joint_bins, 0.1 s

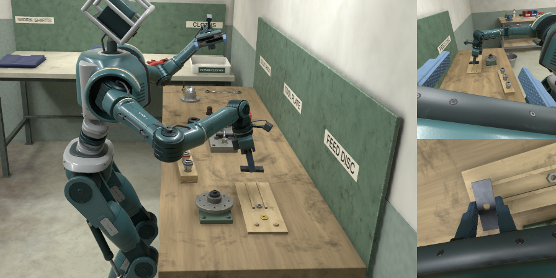R joints 68 55 -65 104 -113 88 48, 512 -283 90, 28 -3 -96, -7 -100 1, 28. L joints 48 54 -4 91 -37 90 -61, 412 270 399, -2 -100 -7, -96 4 -28, 110. Torso joints 386. Base. Camera 215 -1731 758, 9 93 -36, 100 -9 4

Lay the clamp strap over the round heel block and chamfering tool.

131 121 127 129 129 132 123 41 128 128 128 128 128 128 128 255 128 128 128 128
